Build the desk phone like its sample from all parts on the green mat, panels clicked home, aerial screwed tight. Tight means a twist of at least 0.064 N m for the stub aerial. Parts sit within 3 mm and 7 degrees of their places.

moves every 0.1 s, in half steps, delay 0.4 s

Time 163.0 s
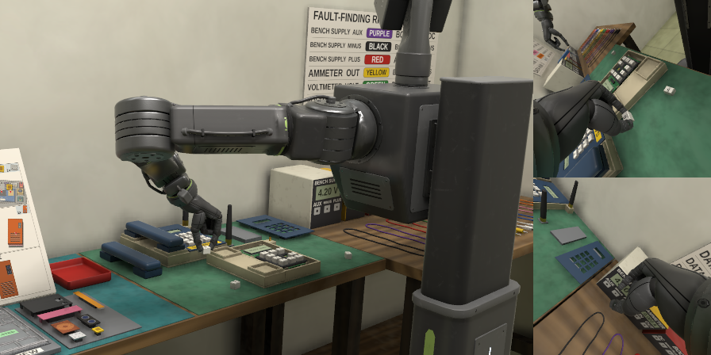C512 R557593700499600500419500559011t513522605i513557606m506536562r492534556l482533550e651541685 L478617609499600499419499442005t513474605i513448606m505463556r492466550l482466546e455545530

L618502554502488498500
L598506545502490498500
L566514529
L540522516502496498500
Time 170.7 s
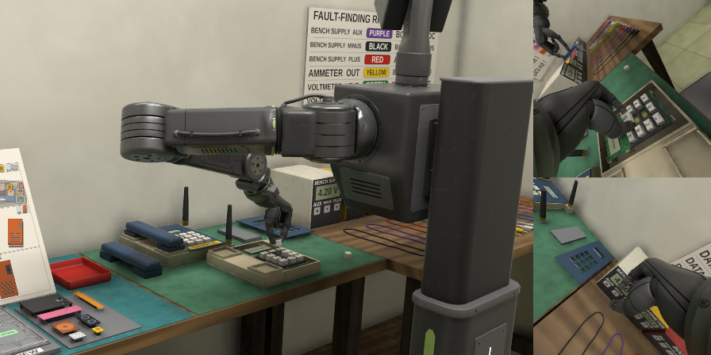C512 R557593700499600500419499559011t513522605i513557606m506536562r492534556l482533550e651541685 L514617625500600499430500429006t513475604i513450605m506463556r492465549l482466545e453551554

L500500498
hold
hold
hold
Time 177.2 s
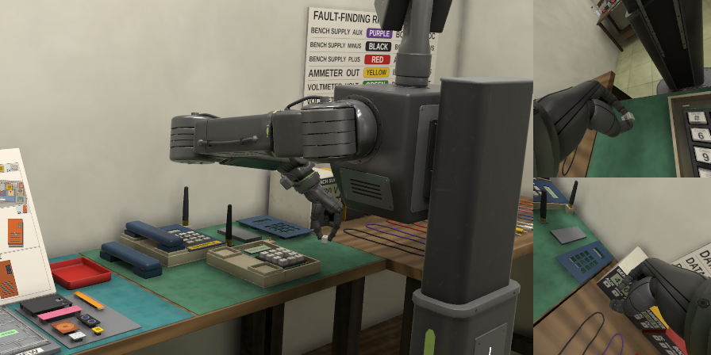C512 R557593700499600500419500559011t513522605i513557606m506536562r492534556l482533550e651541685 L539618638500600501404499527004t512473604i513452605m506463556r491466550l482466545e468559595

L456516465496532501500e498468500
Re498492502 L475520481e503482505
L490518490e503492507
L497510495500502500500
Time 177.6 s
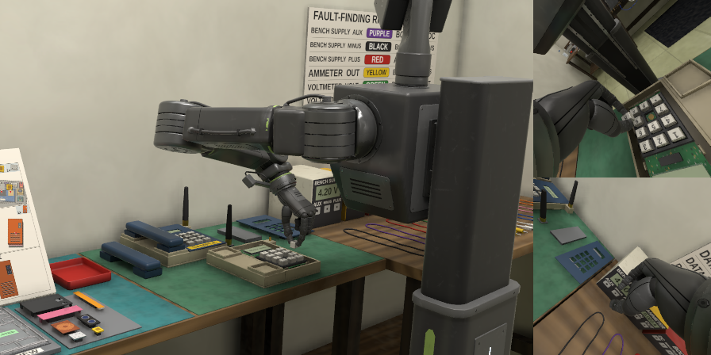C512 R557593700499600500419499559011t513522605i513557606m506536562r492534556l482533550e651541685 L522618626500600501423499563004t512473604i513452605m506463556r491466550l482466545e463552588

hold
hold
hold
Lt502494498r500499499
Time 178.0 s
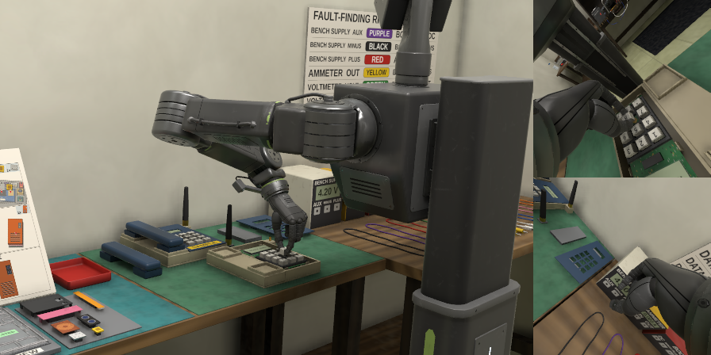C512 R557593700499600500419500559011t513522605i513557606m506536562r492534556l482533550e651540685 L518621622500600500429500571004t512473604i513452605m506463556r491466550l482466545e462548588

hold
hold
L503502494
L503504492500498500500e503488507
L503506492e505486507
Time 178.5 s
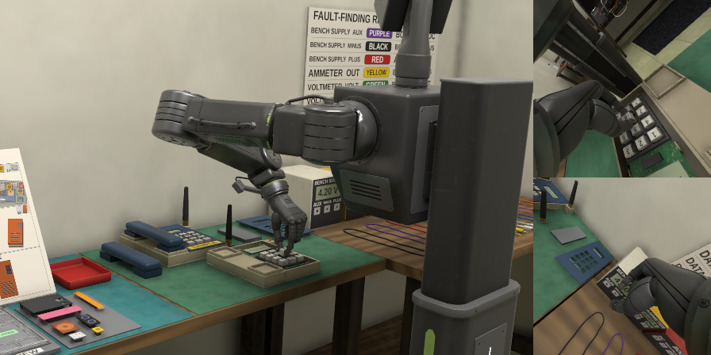C512 R557593700499600500419499559011t513522605i513557606m506536562r492534556l482533550e651541685 L517621622500600500430500571004t513473604i513452605m506463556r491465550l482466545e462548588

L501506496t500495500i501505499e504484509
Lt500498500i500502500
Lt500501500i500499500
Lt500501499
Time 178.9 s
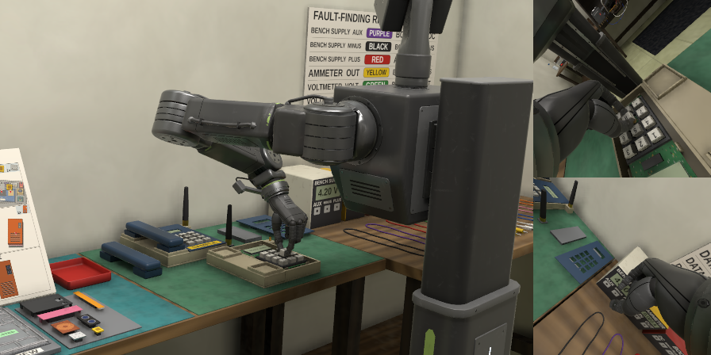C512 R557593700499600500419500559011t513522605i513557606m506536562r492534556l482533550e651541685 L518622622500600500430500571004t514473604i513452605m506463556r491465550l482466545e462548588

L500500498t500502499i500498499
Lt500502500i499497500
hold
Lt500502500
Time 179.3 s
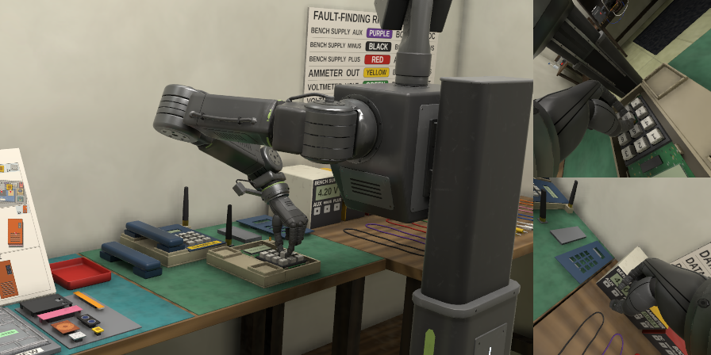C512 R557593700499600500419499559011t513522605i513557606m506536562r492534556l482533550e651541685 L518623622500600500429500570005t513474604i513451606m506463556r491465550l482466545e463546589

L500498498i500497500
L508482503
L514464511t501502500
L526460523t500501500i499497500m500500501r500500501l500500501
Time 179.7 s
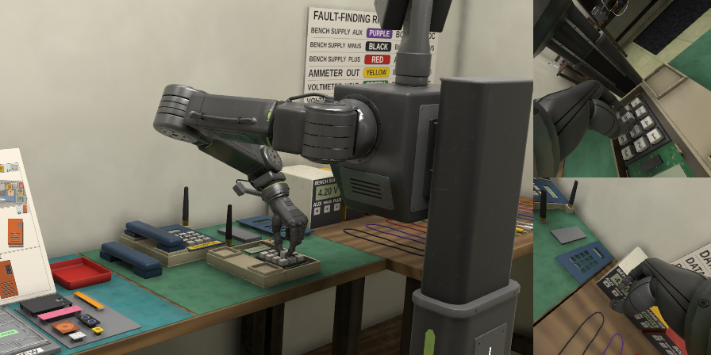C512 R557593700499600500419499559011t513522605i513557606m506536562r492534556l482533550e651541685 L518623622500600500429500570007t513476604i513450605m506463556r491465550l482466545e463546589

L533468529t499499500m500500502r500501502l500501502e522482533
L528482524t499498501m500499503r500501504e521490530
Lm500499503r500501504l501501502e511494516
Lm500500502l501501502
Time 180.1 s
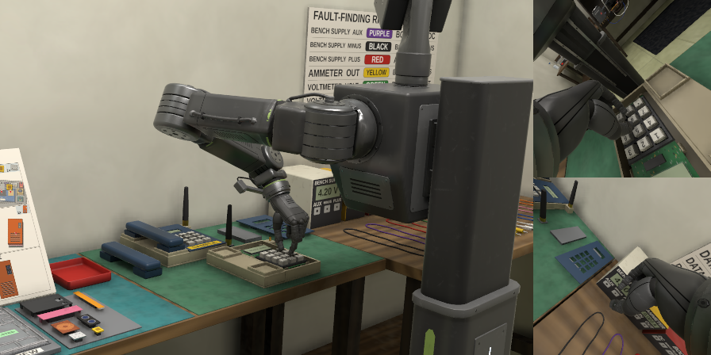C512 R557593700499600500419500559011t513522605i513557606m506536562r492534556l482533550e651541685 L519620623500600500429500570010t513477604i513447605m506463556r491465550l482466545e463545590

L500498498502500500500m499500502r500500502l500500501
Ll500500501
hold
L500500498m500500501l500500501
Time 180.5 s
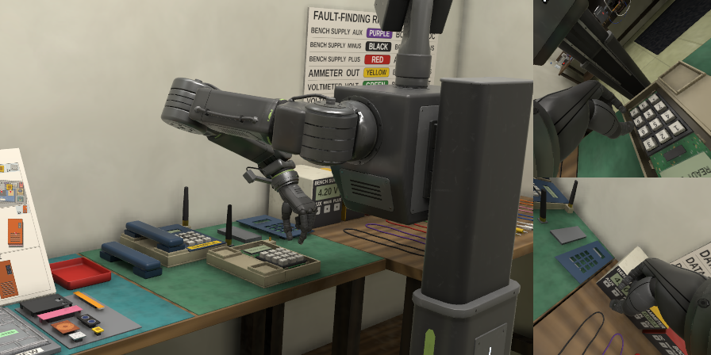C512 R557593700499600500419499559011t513522605i513557606m506536562r492534556l482533550e651541685 L523616627500600500429500570010t513476604i513445605m506462559r492466553l482467547e466542594

hold
hold
Lm500501501
hold
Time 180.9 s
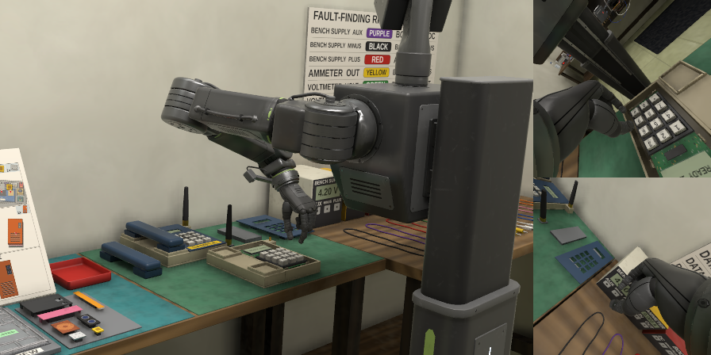C512 R557593700499600500419499559011t513522605i513557606m506536562r492534556l482533550e651541685 L523616627500600500429500570009t513476605i513445605m505462561r492466555l482468549e466542594

hold
Lt500502500i500497500m500500501
Lt499514502i500483500m500497509r500501504l501500502
Lt498533499i500464496m498477530r499493525l501500513
Lt499545490i503457489m497445532r496462541l497482534
Lt499539484i505463484m499434517r498434531l492448532
Lt501525485i505479488m500449498r499436508l492428504
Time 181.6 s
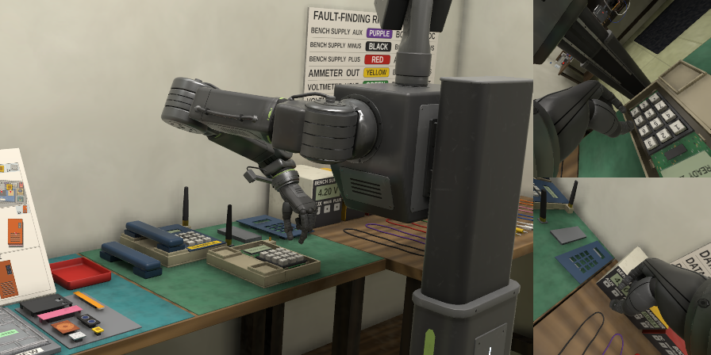C512 R557593700499600500419499559011t513522605i513557606m506536562r492534556l482533550e651541685 L523616627500600500429499570010t513476605i513444605m505464562r492466555l482468550e466542594

Ll494448488
Lm500491496r501485494l500479486
Lr500491495l501495494
L499498508500494500500t500496504i500505504m500504504r500501502l502500500
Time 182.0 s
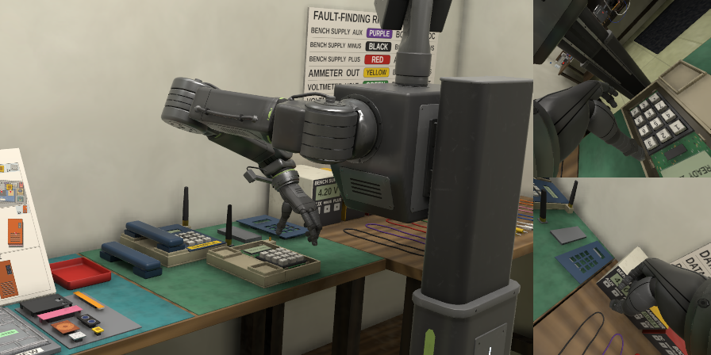C512 R557593700499600500419499559011t513522605i513557606m506536562r492534556l482533550e651541685 L523616627500600500429499570081t511520598i515399596m502415598r489432598l479450585e466542594

L496498530500482500500
L492498564500462500500t500496503i500505504m500505504r500504503
L488504597500442500500i500501500m501500500
L485508623500426500500t500497501i500502501m500501500e518522526
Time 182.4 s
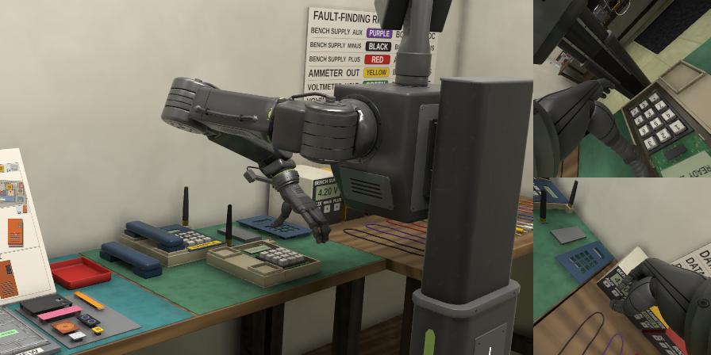C512 R557593700499600500419499559011t513522605i513557606m506536562r492534556l482533550e651541685 L523616627500600500429499570081t512531589i518390590m503390591r490392590l475399575e466542594

L482510639502416500500t500498501i500501501m500501501e526522533
L481510647502412500500t500499500e530518534
L480510649504412499500t500499501i500501501m500502501e532532534
L481510647504412499500t500501499i500499500m500501500e536540535
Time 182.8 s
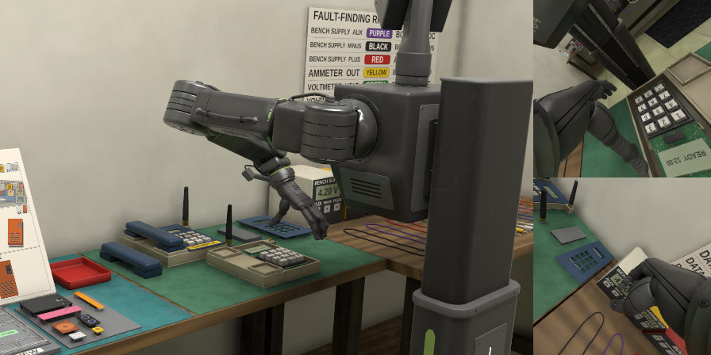C512 R557593700499600500419499559011t513522605i513557606m506536562r492534556l482533550e651540685 L522616636500600500418500557081t512527593i518396594m503395595r490395593l476399575e467544596

L481512645504410501500t500499501i500501501m500501500e543536541
L481510645502410500500t500501500i500499500m500499500e556526549
L481510645504410501500i500502501m500500501e565528555
L482512639504416501500t500501500i500500499m500499500e574540550
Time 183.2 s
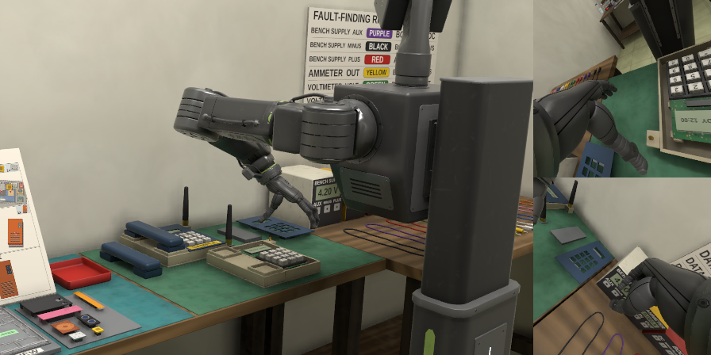C512 R557593700499600500419499559011t513522605i513557606m506536562r492534556l482533550e651541685 L519618660500600499401500513081t512525594i518397595m503396596r489395593l476399575e472548602

L485516625504424501500e583550548
L488528595504442501500i500499499e582554540
L493542558504464501500e572554530
L497544526e552546516
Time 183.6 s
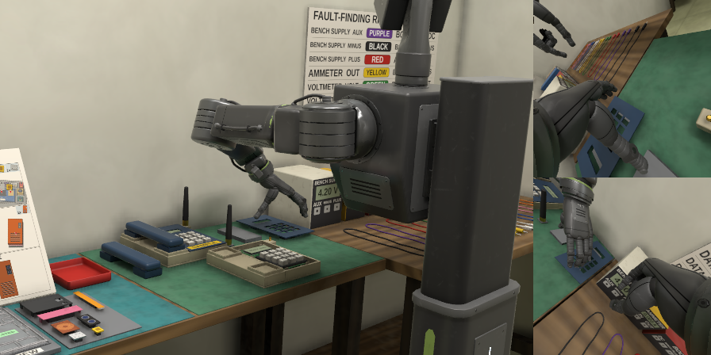C512 R557593700499600500419500559011t513522605i513557606m506536562r492534556l482533550e651541685 L516620684500600499407500463081t512525595i518397596m503396596r489395593l476399575e481553609

hold
hold
hold
hold
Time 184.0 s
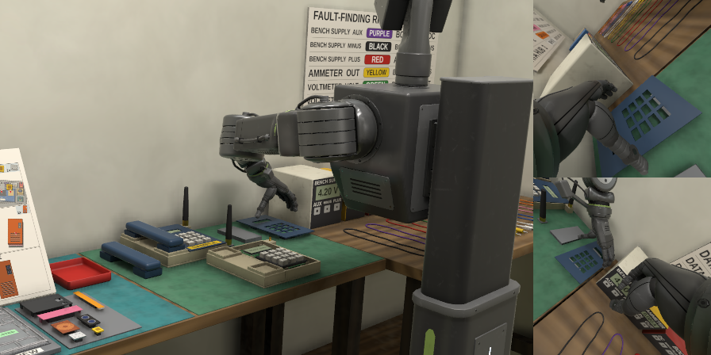C512 R557593700499600500419500559011t513522605i513557606m506536562r492534556l482533550e651541685 L514624702501600499426500433081t512525595i518397595m503395596r489395593l476399575e493562617

hold
hold
hold
hold
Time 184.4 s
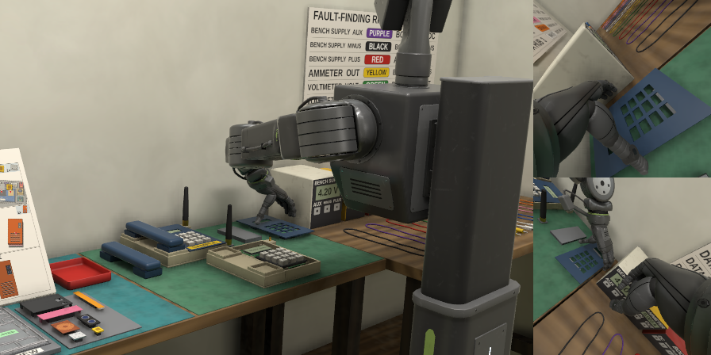C512 R557593700499600500419499559011t513522605i513557606m506536562r492534556l482533550e651541685 L513628703500600501428501431081t512525595i518397595m503395596r489395593l476399575e497565617

hold
L499498494
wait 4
L499506492
L499512492498500500500
L499518492
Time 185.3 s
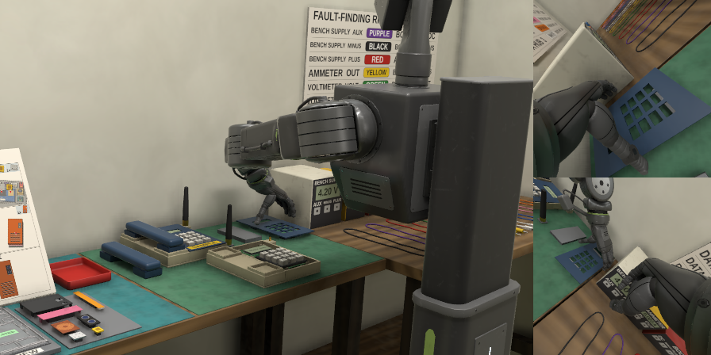C512 R557593700499600500419499559011t513522605i513557606m506536562r492534556l482533550e651541685 L513628703500600501427501431081t512525595i518397595m503395596r489395593l476399575e496565617

L499516494
L499514494
L501512494
L501508496
L501504496
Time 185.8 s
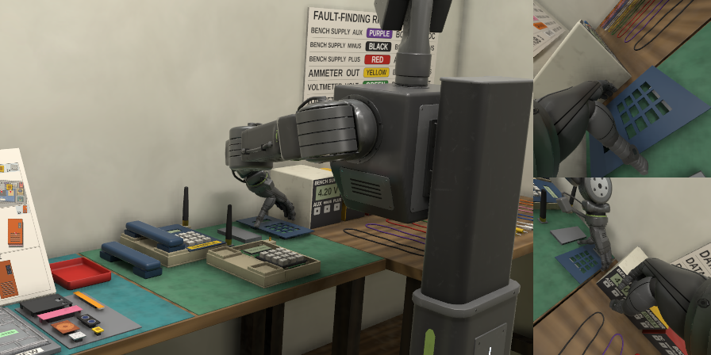C512 R557593700499600500419499559011t513522605i513557606m506536562r492534556l482533550e651541685 L513631703501600500427500431081t512525595i518397595m503395596r489395593l476399575e497566617

hold
hold
Lt500497501i500501501m500503502r500503502l501503503
Lt500492505i500507505m500509506r500509506l501508507
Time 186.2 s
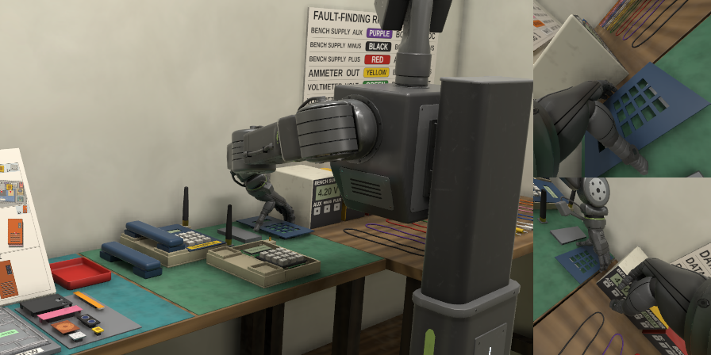C512 R557593700499600500419499559011t513522605i513557606m506536562r492534556l482533550e651541685 L513633702501600500428500431081t512525595i518397595m503395596r489395593l476399575e498568617

Lt500489507i500511508m500512508r500512508l501511509
Li500511507m500511506r500510506l500506505
Lt500498501i500501500m500500499r500502501
Lt500495501i500503500m500499498r500502501
Lt499489503i500504500m500499498
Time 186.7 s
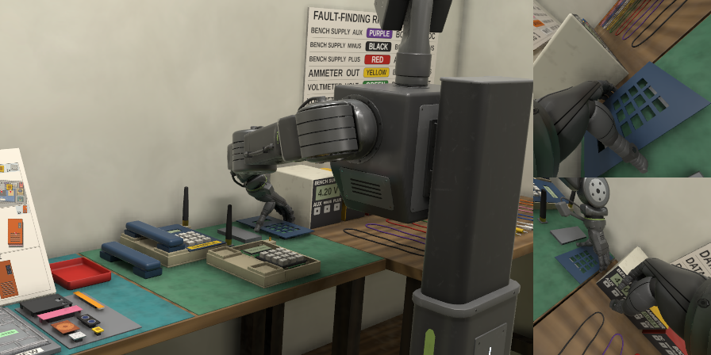C512 R557593700499600500419499559011t513522605i513557606m506536562r492534556l482533550e651541685 L513633702500600500427500431081t512522596i518398596m503399599r490399595l476403578e498568617

Lt499487505i500506502m500502500
Lt498489504i500507503m500504501r501505502
Lt498485505i500511505m501508503r501506502l500503502
Lt499484505
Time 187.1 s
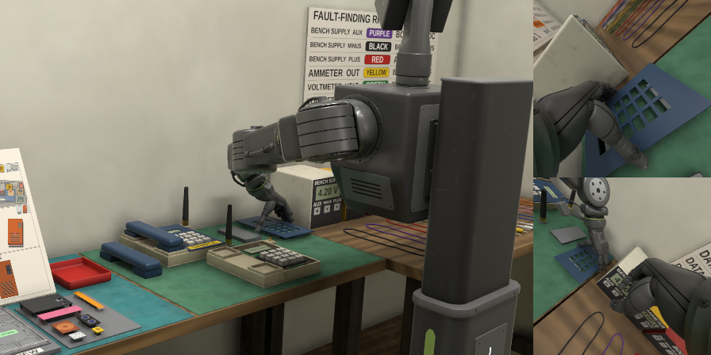C512 R557593700499600500419499559011t513522605i513557606m506536562r492534556l482533550e651541685 L513633702501600500427500431081t513522598i518402599m503403601r489403599l476408583e498568617

Lr500504501
hold
L501494496
L501488496
L501472494m500506501r501503501
L502454490e466482488
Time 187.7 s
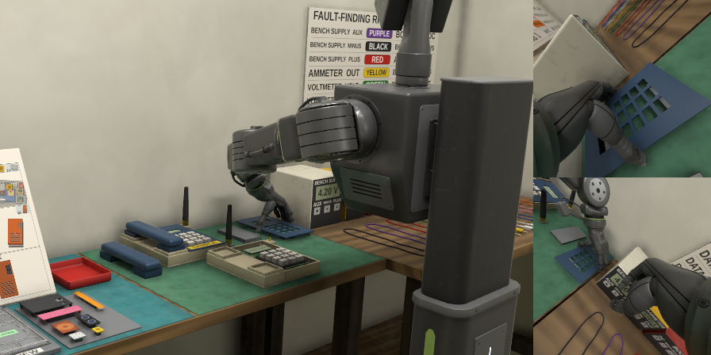C512 R557593700499600500419499559011t513522605i513557606m506536562r492534556l482533550e651541685 L513633702501600500428500431081t513519599i518402599m504404602r489403599l476411585e498568617

L508440469e431478469
L515434444e406470448
L524446413e393468431
L531464390e399464428
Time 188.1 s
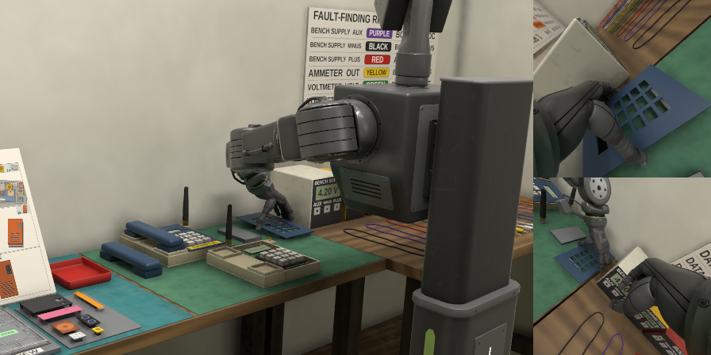C512 R557593700499600500419500559011t513522605i513557606m506536562r492534556l482533550e651541685 L513631702500600500427500431081t513519599i518402599m503404602r490403598l476411585e497567617

L536480374
L532488370
L524490368
L515492366
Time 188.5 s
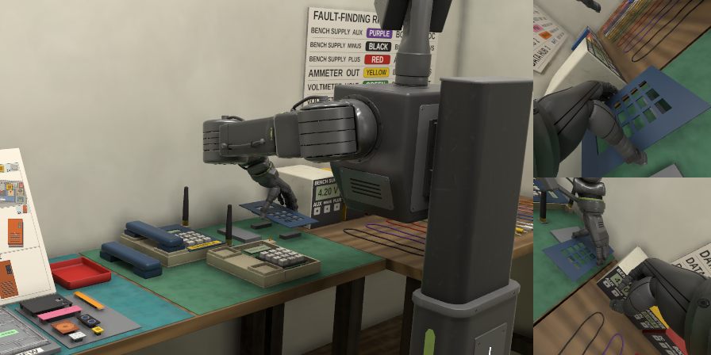C512 R557593700499600500419499559011t513522605i513557606m506536562r492534556l482533550e651541685 L516621694500600500428500431081t513519599i518402599m503404602r490402598l476411585e483562610

L502494366
L490496368e445476411
L477496370e450480405
L467498372e454484396
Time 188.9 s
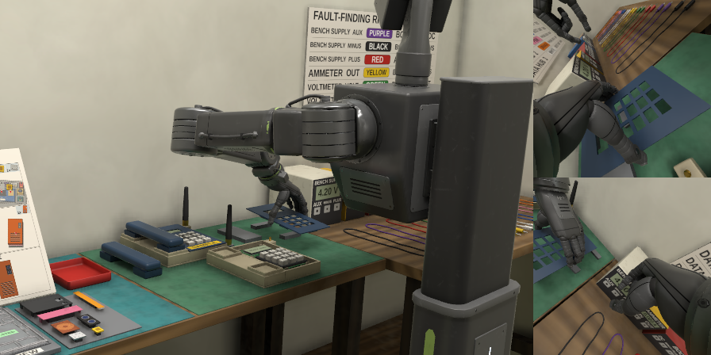C512 R557593700499600500419499559011t513522605i513557606m506536562r492534556l482533550e651541685 L521619673500600501428500431081t513519599i518402599m503404602r490402598l476411585e469556597

L462500375e459486391
L459500381
L464504398t498484505r500503501
L472508420
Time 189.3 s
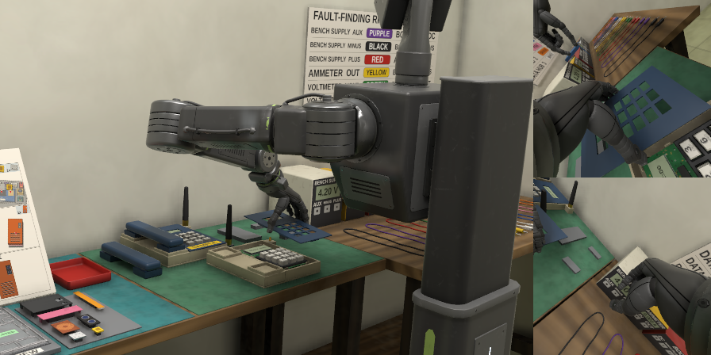C512 R557593700499600500419499559011t513522605i513557606m506536562r492534556l482533550e651540685 L519618652500600501428501431081t513519599i518402599m503404602r490402598l476411585e460552582

L483516450
L491522472
L496518487
hold
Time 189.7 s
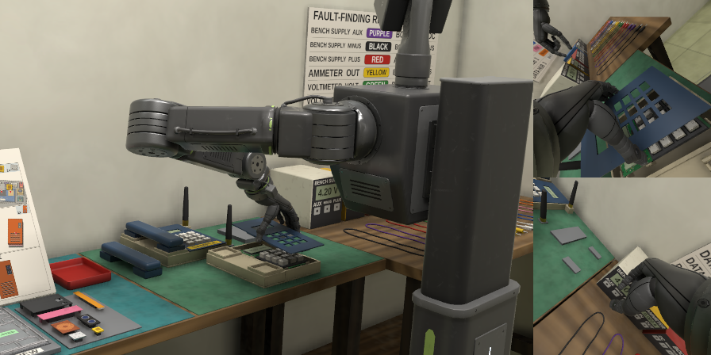C512 R557593700499600500419500559011t513522605i513557606m506536562r492534556l482533550e651541685 L513618634500600501428501431081t513519599i518402599m503404602r490402598l476411585e454550564

hold
L500500498
hold
hold
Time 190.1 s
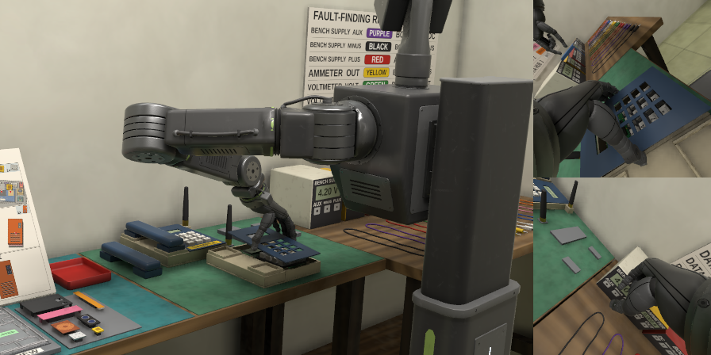C512 R557593700499600500419500559011t513522605i513557606m506536562r492534556l482533550e651541685 L511622629501600500427500431081t512519599i518403599m503404602r490402598l476411585e453551558

hold
hold
Lt500483505i499509503
L502500500
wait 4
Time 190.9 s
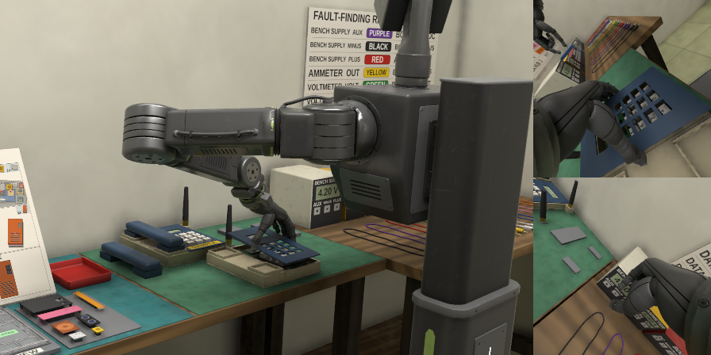C512 R557593700499600500419500559011t513522605i513557606m506536562r492534556l482533550e651541685 L511622629501600500427500431081t512519599i518402599m503404602r490402598l476411585e453551558

L500502498
L500506498496502497500
L500510498495504495500
L500512500493504493500
L500512500
hold
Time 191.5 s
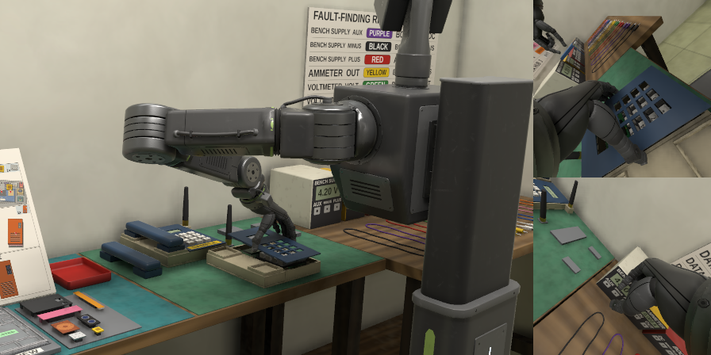C512 R557593700499600500419500559011t513522605i513557606m506536562r492534556l482533550e651541685 L511622629501600500427500431081t513519599i518402599m503404602r490402598l476411585e453552558

L500506498
L501506496t498483505i500509504r500503501
L501508496
L500508498
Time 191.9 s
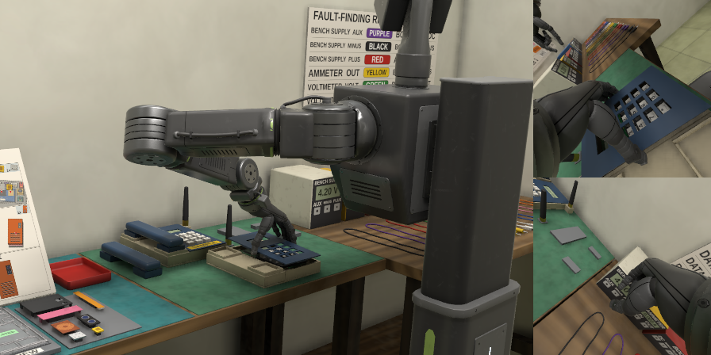C512 R557593700499600500419500559011t513522605i513557606m506536562r492534556l482533550e651541685 L511624629504600496426500433081t513519599i518402599m503404602r490402598l476411585e453553559

L500508498
L500506498
L500504498
hold
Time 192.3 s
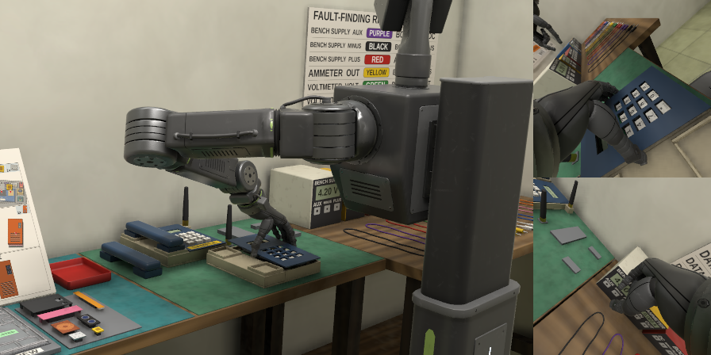C512 R557593700499600500419499559011t513522605i513557606m506536562r492534556l482533550e651541685 L511625629504600496426500433081t513519599i518402599m503403602r490402598l476411585e453553559

L500502498
hold
hold
Lt499491503i500505502m500504501r500502501
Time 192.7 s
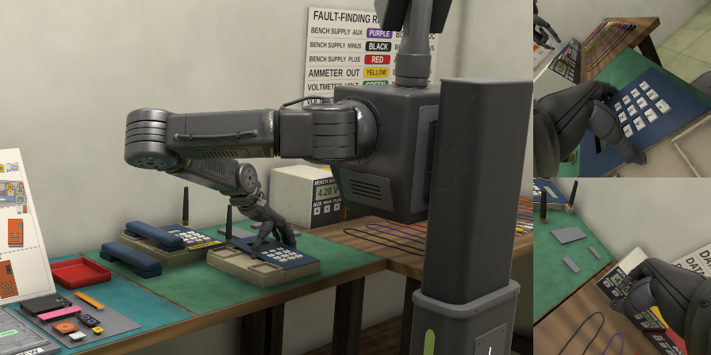C512 R557593700499600500419499559011t513522605i513557606m506536562r492534556l482533550e651541685 L511626629504600496426501433081t512519599i518402599m503403601r490402598l476411585e453554560

Lt500499500i500501500m500501500r500501500
Lt500501499i500499499m500499499r500499499l500499499
Lt500502499i500499499m500499499r500498499l500498499
Lt499502499i500498499m500498499r500498499l500497498
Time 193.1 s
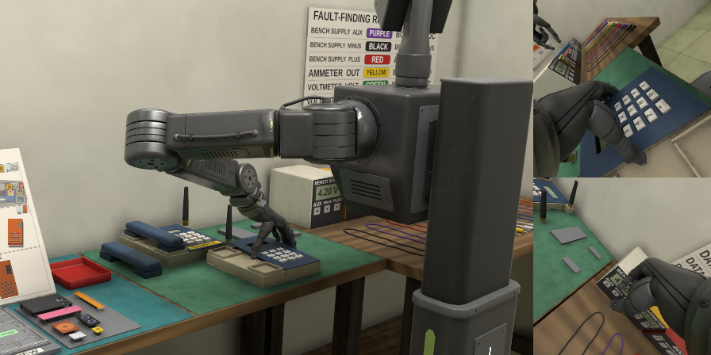C512 R557593700499600500419499559011t513522605i513557606m506536562r492534556l482533550e651541685 L511626629504600497426501433081t512519599i518402599m503403601r490402598l476411585e453554560

Lt498503498i500498498m500498498r500497498l500497498
Lt499504497i500496497m500496497r500496497l500497497
Li500497498r500497498
Lt501501499i500499500m500498499r500499499l500495496
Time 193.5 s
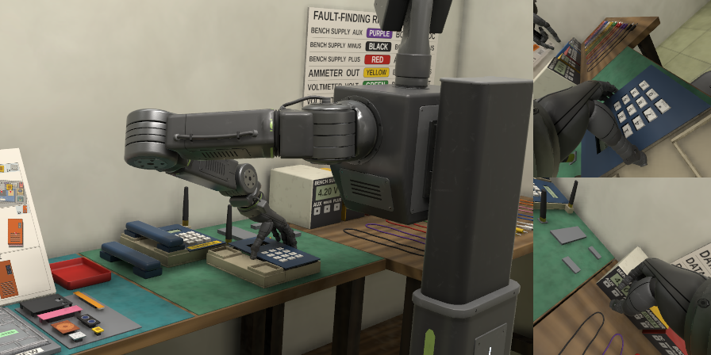C512 R557593700499600500419500559011t513522605i513557606m506536562r492534556l482533550e651541685 L511627629504600496426500433081t512520598i518400598m503401600r490400597l476411585e453554560

Li500501501l500495496
L500494498502500502500
L500482498504500503500t501499500l500496497
L501470496505500505500l499497497e499480496
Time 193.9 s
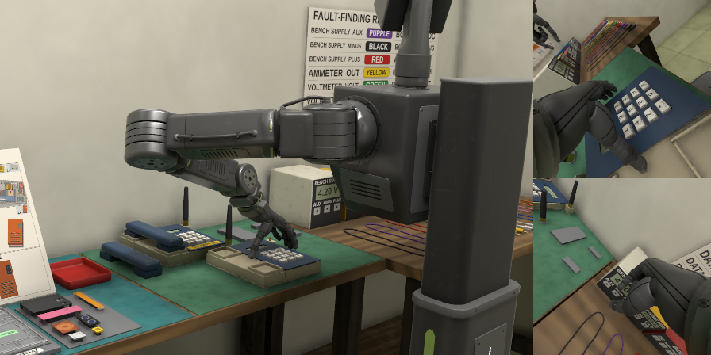C512 R557593700499600500419500559011t513522605i513557606m506536562r492534556l482533550e651541685 L511627629504600496426500433081t511524595i518396595m503397597r489396594l477408583e453554560

L503464496507500507500i500501500e497476493
L501468496t501497503i500507505m500506504r500505504l500505505e498474498
L500480498t501491506i500512508m500511507r500511507l500510508e498486498
Lt500489507i500513508m500513507r500513507l501510508
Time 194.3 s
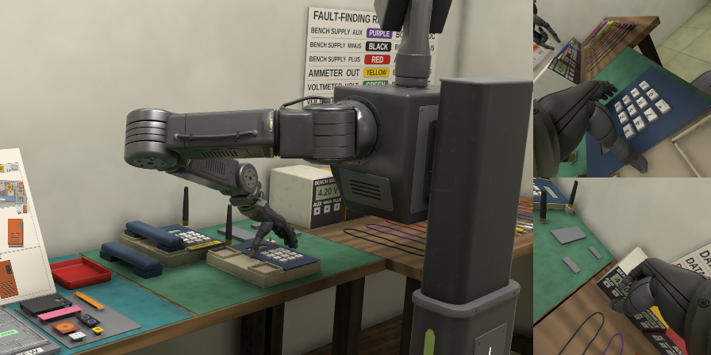C512 R557593700499600500419500559011t513522605i513557606m506536562r492534556l482533550e651541685 L511626629503600497426500433081t512524595i518397596m503397597r489397594l477403579e453554560

L498496500502500500500m500512504r500512504l500508506
L498502500t500492503i500507503m500505502r500505502l500504503
L498508498t500494502m500504501r500504501
L500510498500500500500m500501500
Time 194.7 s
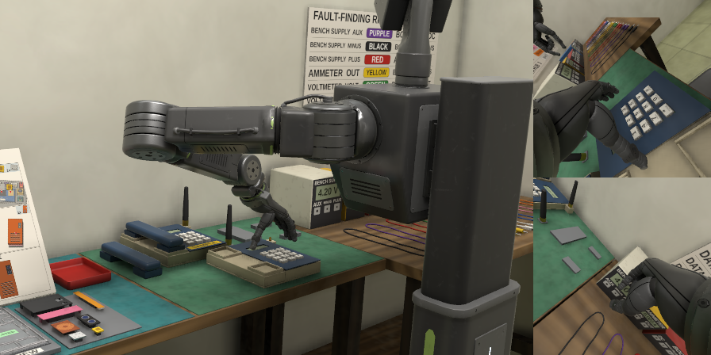C512 R557593700499600500419499559011t513522605i513557606m506536562r492534556l482533550e651541685 L511621629500600500426500433081t513520598i518403600m503402601r489401598l476407582e453550559

L500508498t500501500
Lt500499500i500501500m500501500
Li499500500
Li500499500
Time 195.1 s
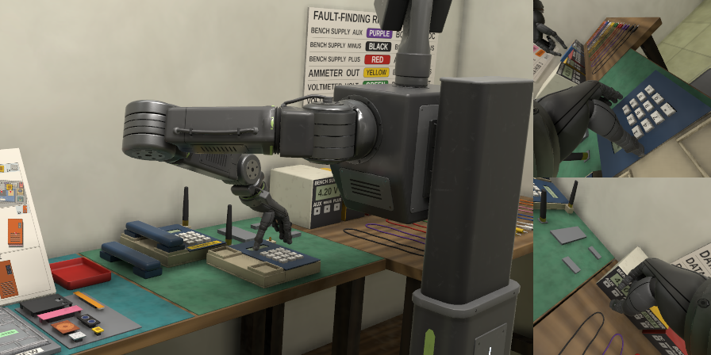C512 R557593700499600500419500559011t513522605i513557606m506536562r492534556l482533550e651541685 L511621629500600501426500433081t512509604i518414605m503413605r490412602l476414587e453550558

hold
hold
L500502498
L500508498
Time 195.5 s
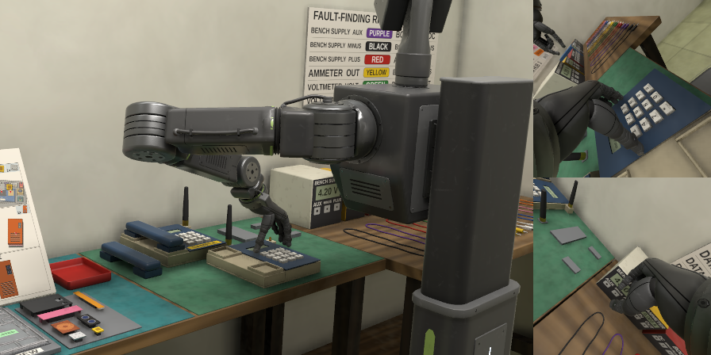C512 R557593700499600500419500559011t513522605i513557606m506536562r492534556l482533550e651541685 L511622630500600500426500433081t512508604i518415606m503414605r490414602l476415587e453551559

L500510498
L500512498
L500512498
L501512496
Lt500501500i500499500
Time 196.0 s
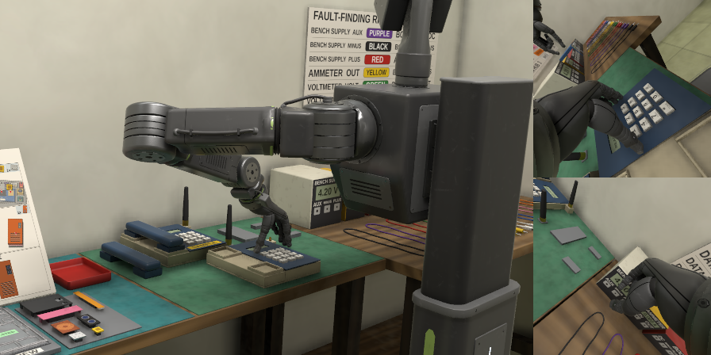C512 R557593700499600500419499559011t513522605i513557606m506536562r492534556l482533550e651541685 L511623630500600500426500433080t512507604i518414605m503414605r490414602l476415587e453551559

L501508496t500495502i500502501m500502501
Lt501489502i500505501m500503500
Lt501489502i500506501
Lt501494502i500503501
